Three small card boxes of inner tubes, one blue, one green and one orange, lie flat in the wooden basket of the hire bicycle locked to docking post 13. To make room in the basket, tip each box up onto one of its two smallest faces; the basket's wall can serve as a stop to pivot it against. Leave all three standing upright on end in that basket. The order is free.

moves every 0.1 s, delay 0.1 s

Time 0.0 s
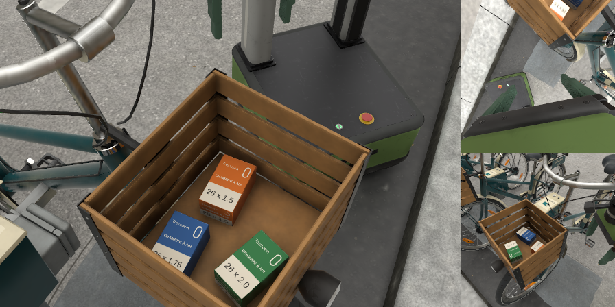C554 R510634414500600500406500466110e523567435

hold
R500497500
R500490500e500490500
R500482500e500482500
R500477500e500477500
R500478500e500478500
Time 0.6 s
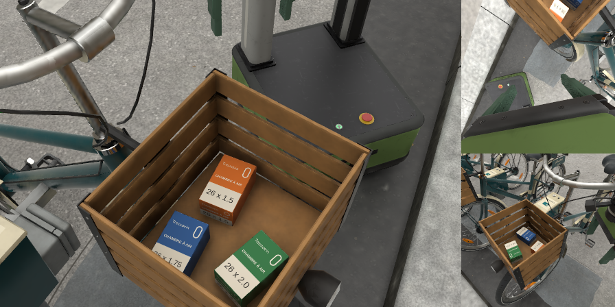C554 R510632414500600500406500466110e523565435

R500484500e500485500
hold
hold
hold
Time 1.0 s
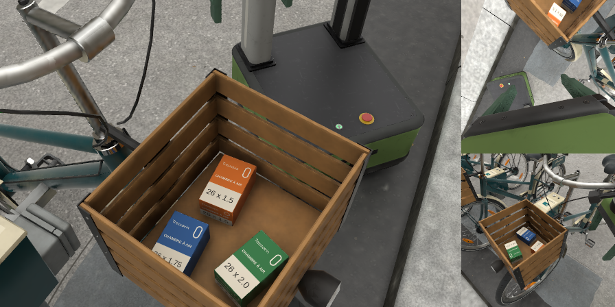C554 R510626414500600500406500466110e523559435

hold
R498500489501504500466
R494500478502508499500
R490500463503513499500
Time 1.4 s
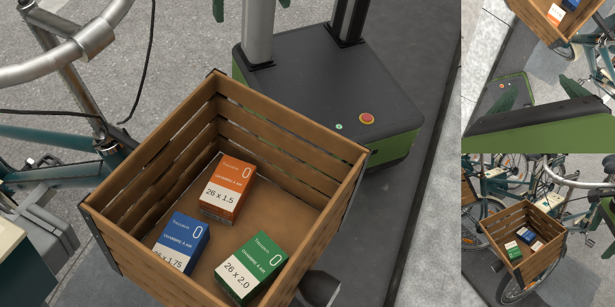C554 R509626412500600500405500467094e523559434

R487500453504517499500
R484500444505521499500
R483500437505524499500
R481499433505525499500
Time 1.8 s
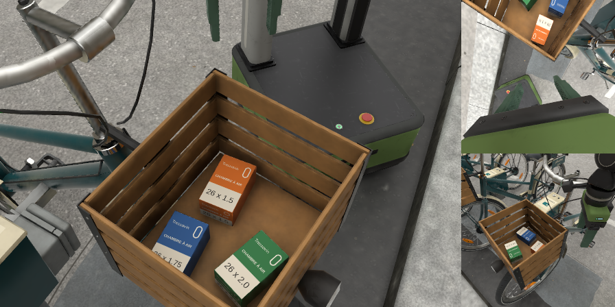C554 R505626397502600505401502486076e517559418

R481499432506525500500
R481498433506525500500
R483499436506524501500
R485499445505521501500
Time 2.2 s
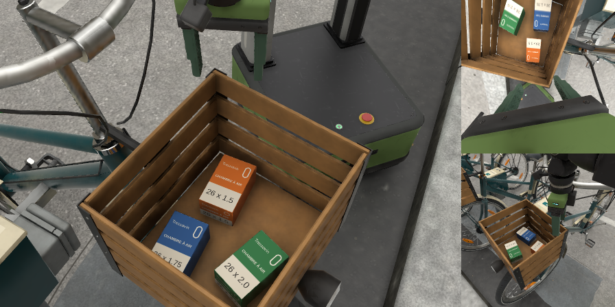C554 R499626375505599511401503515076e509559393

R487499455504517501500
R490499466503513501500
R493499474502509500500
R496499484501506500500
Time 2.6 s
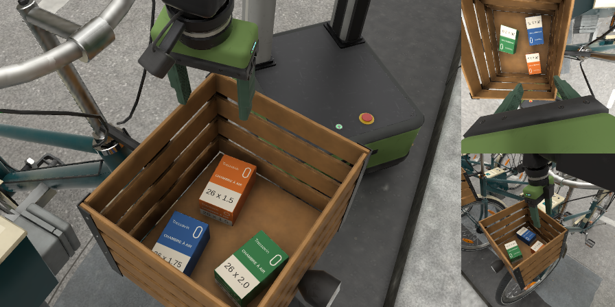C554 R495625360506599516406500534076e503559374

hold
hold
R500500499
hold
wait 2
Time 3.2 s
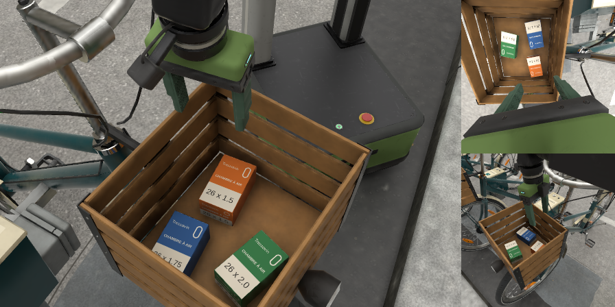C554 R495625357507598516407500538076e501559369

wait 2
R501500495500500501500
R502500490
R503500487
R502500488499500501500
hold
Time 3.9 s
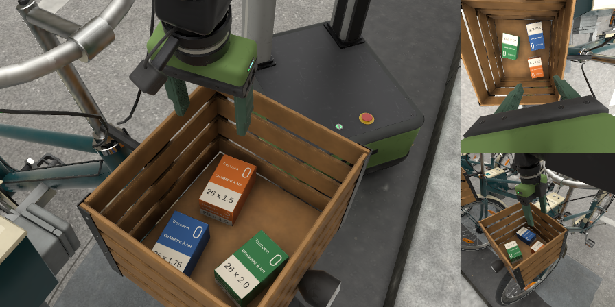C554 R495625355506599516407500538076e502559367

hold
hold
hold
R500501499
R500505499e500505499
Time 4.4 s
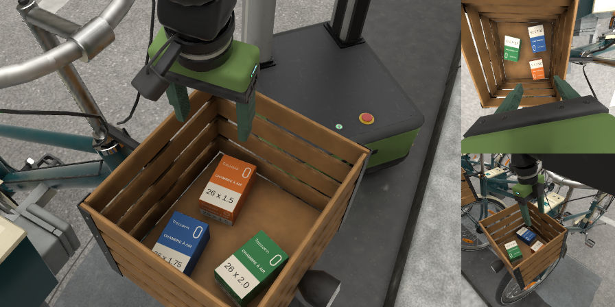C554 R496625353505599515407499538076e503559366

R500512500e500512499
R500519500e500520500
R500527500e501524501
R500533500e501528502
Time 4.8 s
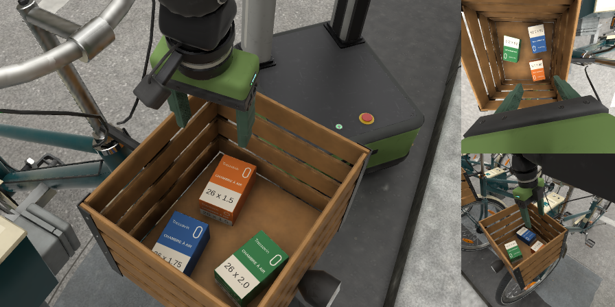C554 R496629353505599515407499538076e503562366

R500536500e501529502
R500537500e501530502
R500536500e501530501
R500537500e501530500
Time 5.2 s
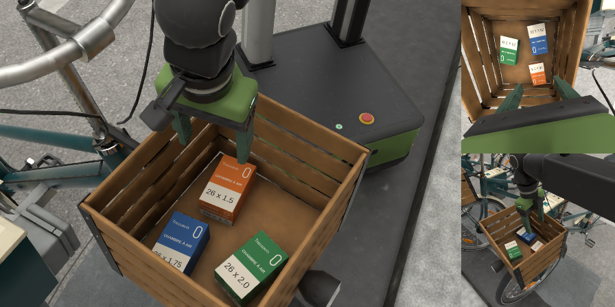C554 R496639353505599514407499538076e503572366

R500536500e500530500
R500535500e500530500
R500536500e500530500
R500536500e500530500
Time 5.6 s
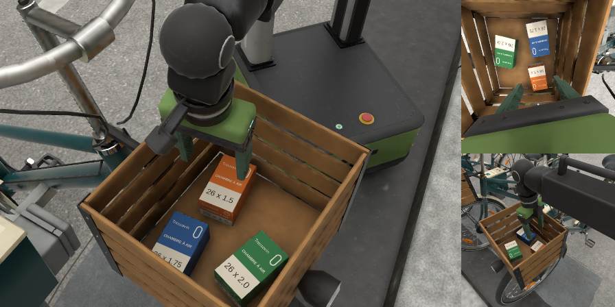C554 R496649353505599514407499538076e503582366

R500535500e500530500
R500535500e500530500
R500535500e500530500
R500534500e500530499
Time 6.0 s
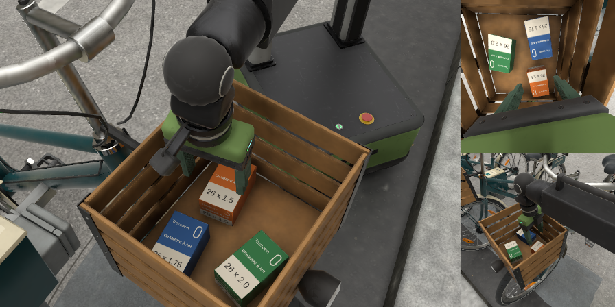C554 R496659353505599514407499538076e503592366

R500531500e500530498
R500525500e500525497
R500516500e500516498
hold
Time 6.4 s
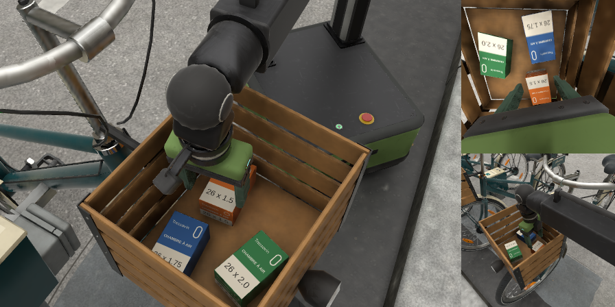C554 R496668353505599515407499538076e503601366

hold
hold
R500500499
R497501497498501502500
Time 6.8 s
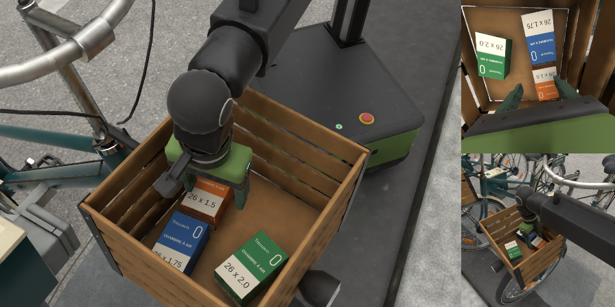C554 R496669353505599515407499538076e503603366

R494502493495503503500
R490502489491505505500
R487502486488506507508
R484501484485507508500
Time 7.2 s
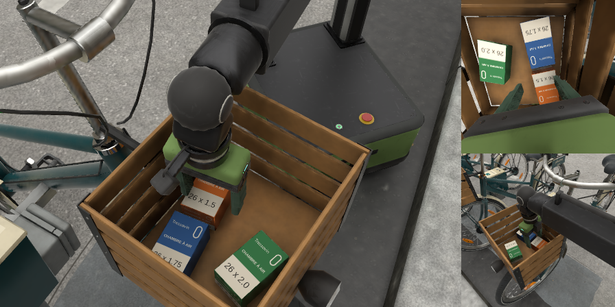C554 R494670351502600509409498541076e503603367

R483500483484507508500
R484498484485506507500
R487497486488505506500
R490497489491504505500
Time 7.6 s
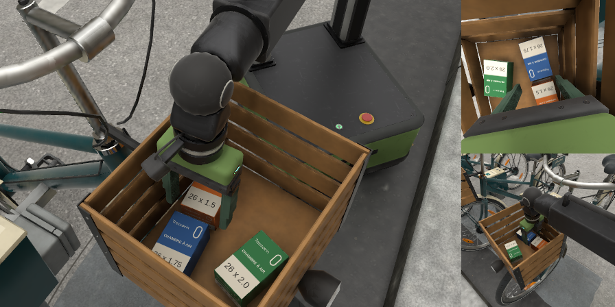C554 R488670345494600492412499548084e504603372

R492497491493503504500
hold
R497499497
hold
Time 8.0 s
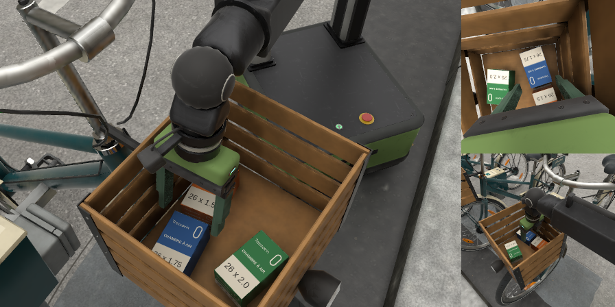C554 R486669343490598485414499551084e504603375

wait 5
R500502500
R500509500e500509501
R500519500e500518500
R500528500e500525499
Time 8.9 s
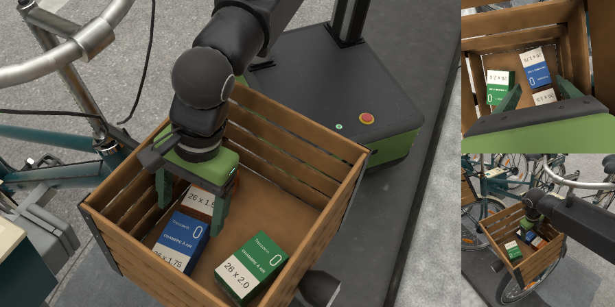C554 R486670343490598485414499551084e504604375

R500532500e500529499
R500532500e500530500
R500527500e501528501
R500518500e501519501
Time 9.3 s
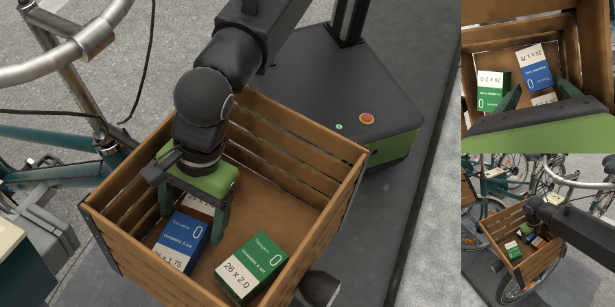C554 R486679343490598485414499551084e504613375

hold
hold
hold
R501500499500500500477
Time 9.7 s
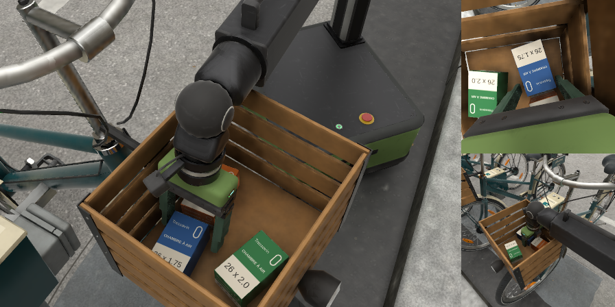C554 R486683343490598485414499551084e504617375

hold
hold
R500500500
hold
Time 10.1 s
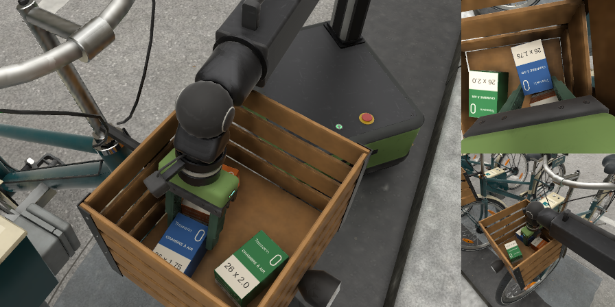C554 R486683342490598485414499551063e504617375

R498500497
R497500494
R497500494
R498500496
hold
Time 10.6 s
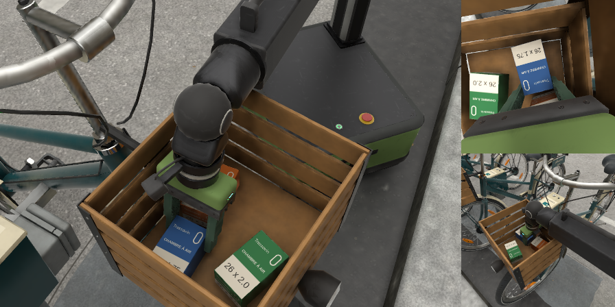C554 R485683341490598485414499551063e503617374

hold
hold
R500499500
R500493500e500494501
R500484500e500485501
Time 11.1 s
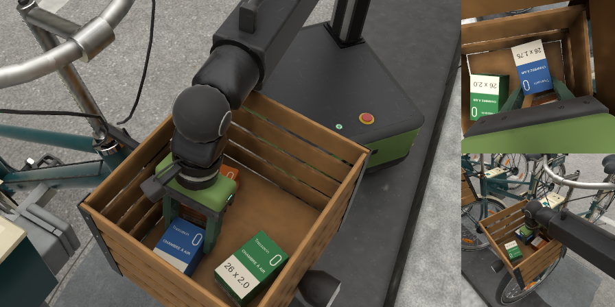C554 R485683341490598485414499551063e503617373

R500474500e501477501
R500467500e502472503
R500463500e502470504
R500463500e502470503
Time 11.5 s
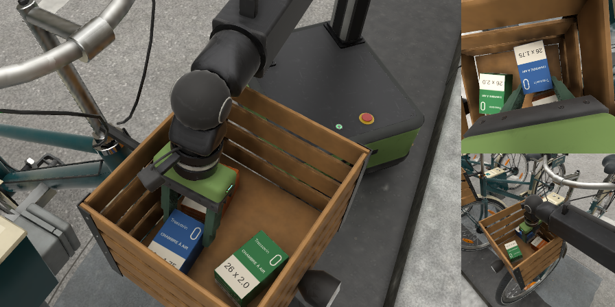C554 R485676341489598485414499551062e503611373

R500465500e501470502
R500471500e499472499
hold
hold
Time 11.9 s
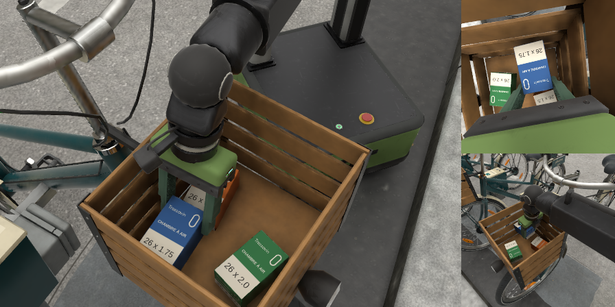C554 R485666341489598485414499551062e503601373

hold
hold
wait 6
R500504500e501505501
R500511500e501512501
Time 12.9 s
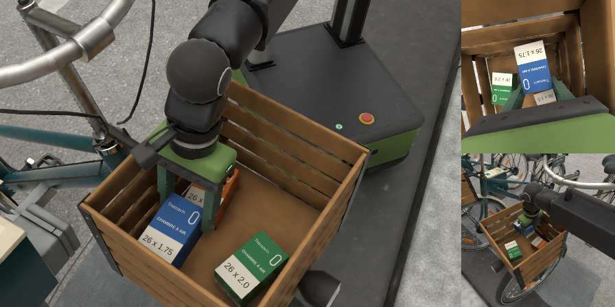C554 R485665341490598485414499551062e503599373

R500521500e500520500
R500530500e499526499
R500535500e499529499
R500536500e499530499
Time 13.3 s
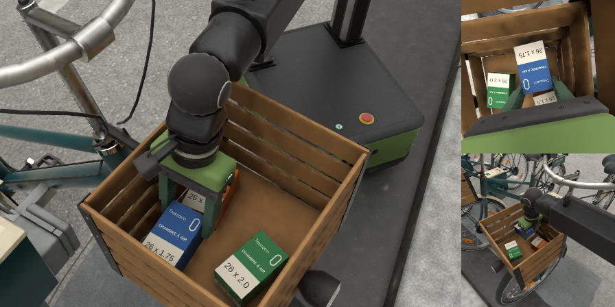C554 R485671341490598485414499551062e503604373

R501535500e500530500
R501531500e501530502
R501523500e502525503
R500513500e502515503
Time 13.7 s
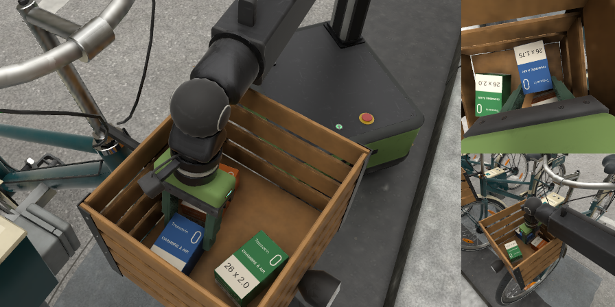C554 R485681341490598486414499551062e503614373

Re501506502
hold
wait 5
R500500500500500500506
hold
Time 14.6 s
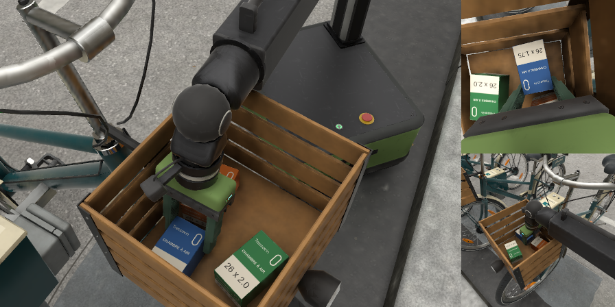C554 R485683341490598485414499551062e503617373

hold
hold
R500500500500501500500
R501500502500503500500
R502500503500505500493
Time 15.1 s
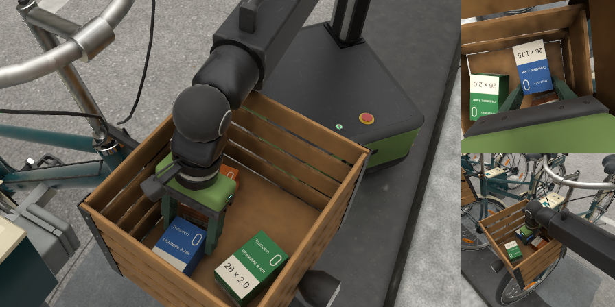C554 R485683341490598485414499551068e503617373

R502500503
hold
R501500501
hold
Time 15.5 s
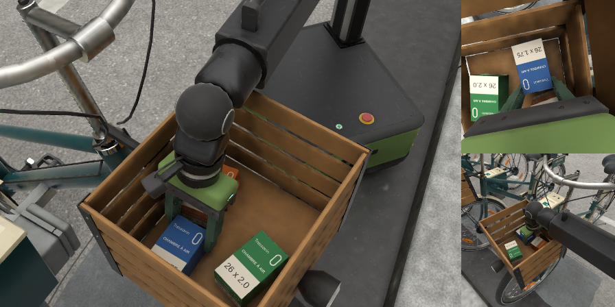C554 R485683342489598485416499555062e504617374

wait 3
R500496500e500496500
R500489500e500489500
R500479500e501481500
R500471500e501474501
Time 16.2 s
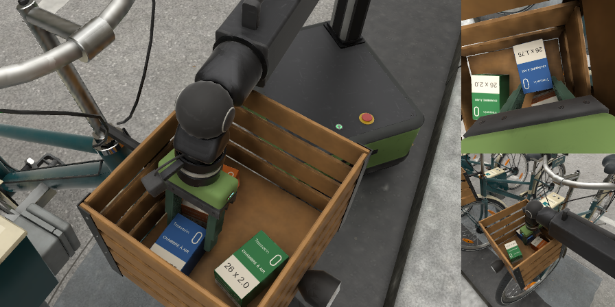C554 R486682342489598485416499555062e504616374

R500465500e502471503
R500464500e502470503
R500464500e502470502
R500468500e500470500
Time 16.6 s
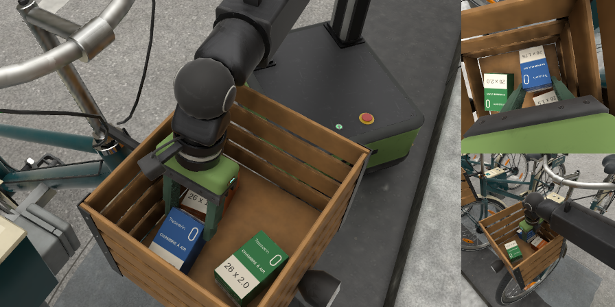C554 R486672342489598485416499555062e504607374

R500476500e499476498
hold
hold
hold
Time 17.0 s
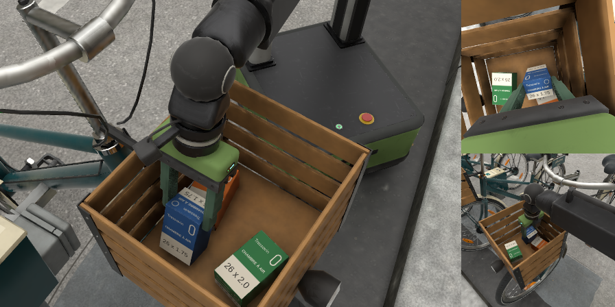C554 R486665342489598485416499555062e504599374

hold
R496500495
R490499489499501501500
R483499481498501502500
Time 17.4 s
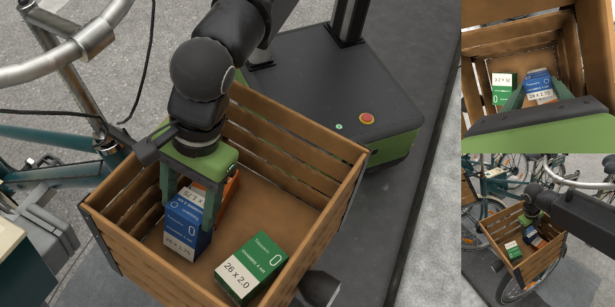C554 R485665341489598485416499555062e504599374

R479498475497502502500
R477498472497502502500
R478498472497502502500
R481498475
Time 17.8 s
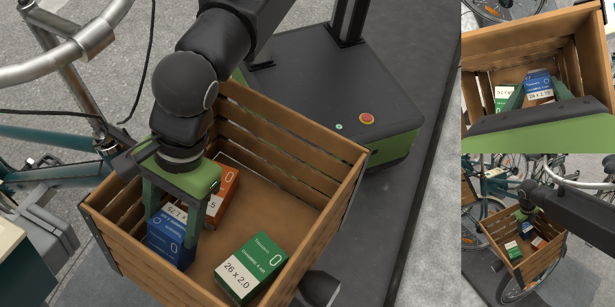C554 R478664333487598483417499556062e499599368

R484498480498501502500
R488499485
R491499489
R495500493
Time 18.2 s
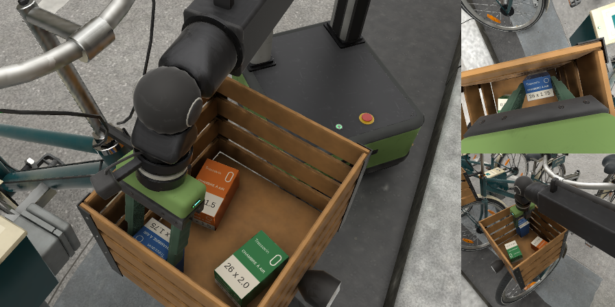C554 R474664327485597481418499557062e495599362

R497500496
hold
hold
R500499500
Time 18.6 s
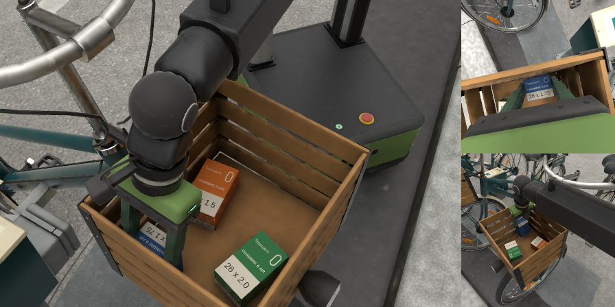C554 R473664325485597481418498557062e494599360

hold
R500501500
R500507500e500508501
R500512500e500513501
R500514500e500515501
Re500510500
hold
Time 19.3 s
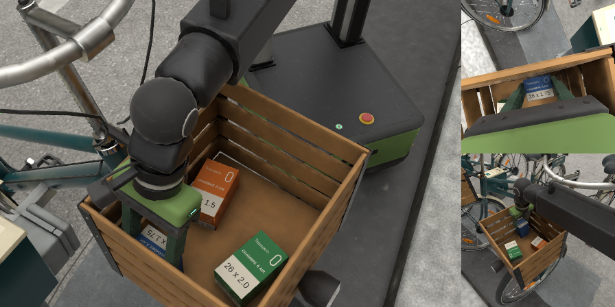C554 R472667325485597481418498557062e494602360

hold
hold
R500500500500500500500
hold
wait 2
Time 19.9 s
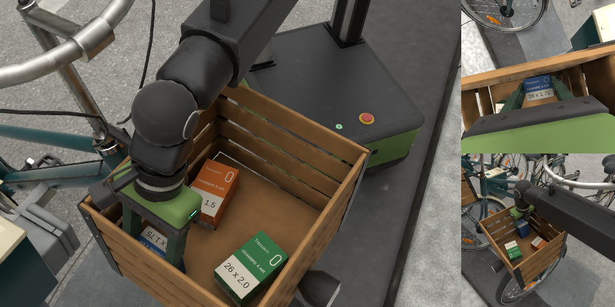C554 R472668325485597480418499558062e494603361

hold
R500500500500500500500
hold
hold
hold
R500500500500500500514
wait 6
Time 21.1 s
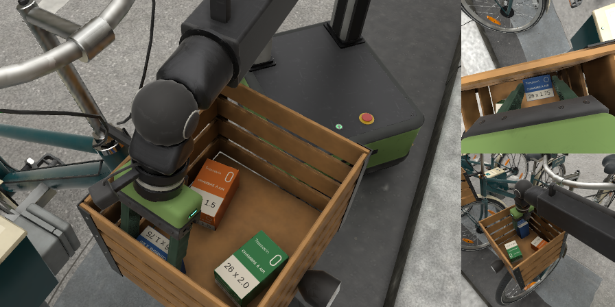C554 R472668325485597480418499558076e494603361

hold
R502500502
R506501508501500500500
R512500515
R520500524
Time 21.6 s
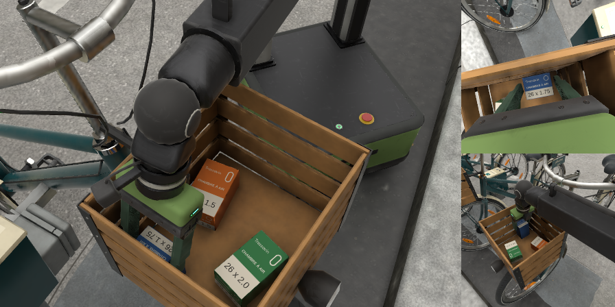C554 R473668327485597480418499558076e495603361

R527500530
R536501535501503499500
R543501532502507498500
R548501515503511498500
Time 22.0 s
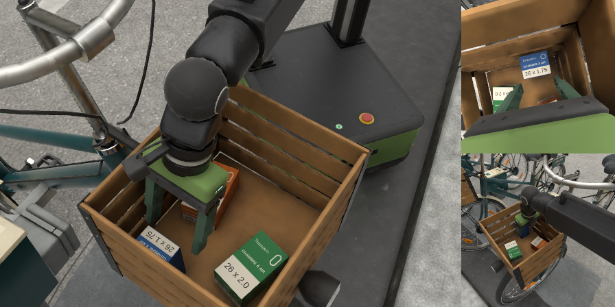C554 R482668336485597481419499559076e502603370

R547502494503514498500
R539502470503514498500
R528502456502513498500
R518501454502510498500
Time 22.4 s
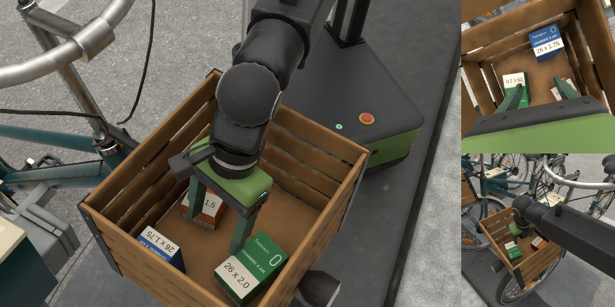C554 R497669334484598486429498570076e516603369

R511501459501507499500
R507500468501505500500
R504500476500503500500
R503500486
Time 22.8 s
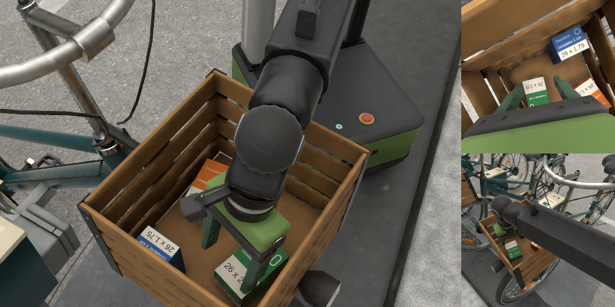C554 R501669321484598490435497576076e519603353

hold
R501500498
hold
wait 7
R500505500e500505499
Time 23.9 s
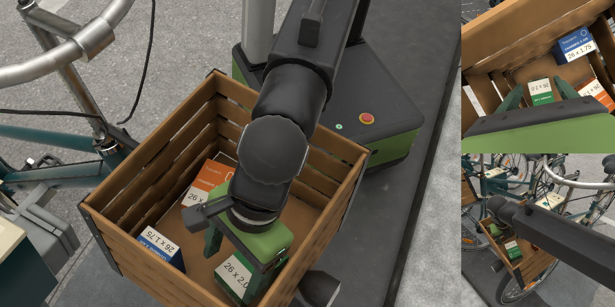C554 R501669319484598489435498576076e520603350

R500513500e500514499
R500524500e499521499
R500531500e498527498
R500535500e498529498
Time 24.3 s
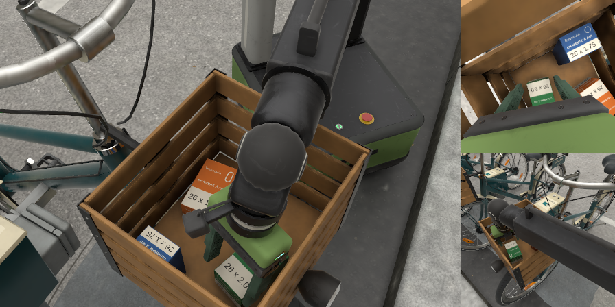C554 R501673319484598489435498576076e520606350

R500533500e499530498
R500528500e501528500
R500519500e501519500
hold
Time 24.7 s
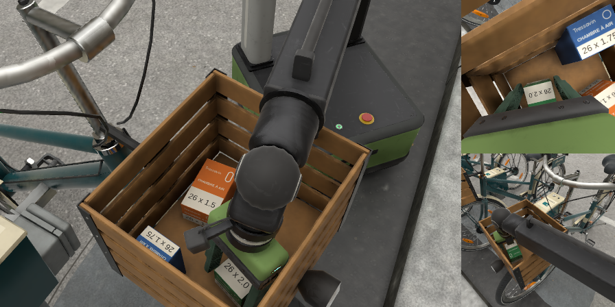C554 R501683319484598489435498576076e520616350

hold
hold
hold
R500500500500500500485
hold
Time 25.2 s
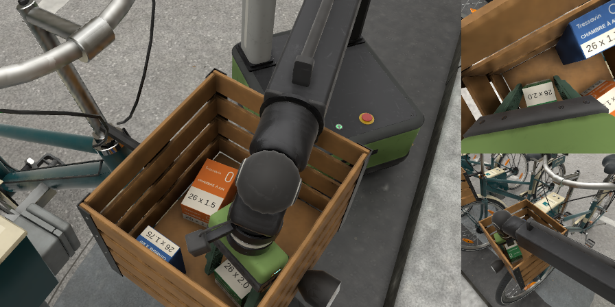C554 R501684319484598489435498576076e520618350

hold
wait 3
R500498500
R500492500e500492499
R500483500e500483499
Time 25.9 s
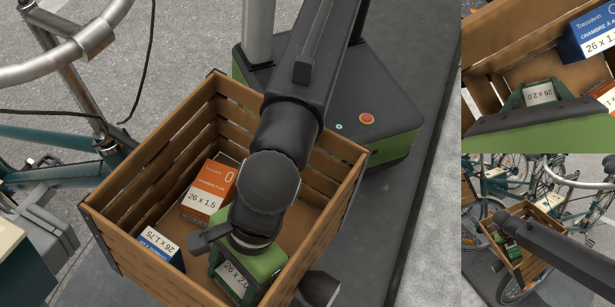C554 R501684319484598489435498576063e520618350

R500474500e501476500
R500466500e502472501
R500463500e503470501
R500463500e502470501
